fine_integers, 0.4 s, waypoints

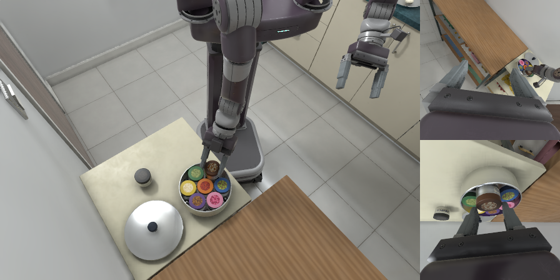R 475 -208 98, 46 -32 -83, 56 83 -1, 52. L 405 217 317, 76 -37 -53, -32 -93 18, 94. Base. Camera 846 -286 889, -51 9 -86, 16 99 1
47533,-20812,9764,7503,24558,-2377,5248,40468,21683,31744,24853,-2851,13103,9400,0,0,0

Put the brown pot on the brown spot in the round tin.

47533,-20812,6764,7491,24548,-2355,4253,40489,21643,31728,24845,-2852,13116,9400,-18,-27,10
